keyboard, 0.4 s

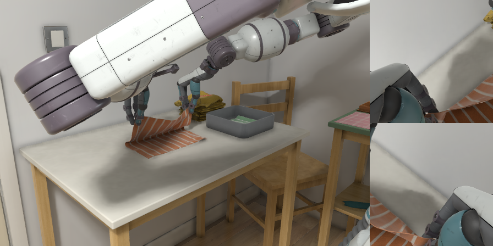R 17 335 1237, -2 100 2, -78 -3 62, 0, tips 21 49 154, 32 64 155, 6 61 154. L -160 334 1084, -1 100 3, 54 4 -84, 0, tips 21 -52 151, 30 -67 154, 6 -66 152. Camera 439, 0 30 95, 100 0 0

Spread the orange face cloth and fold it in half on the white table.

R> d21 f12 s23 i2 j3 L> d19 f13 s22 i3 e1 j2
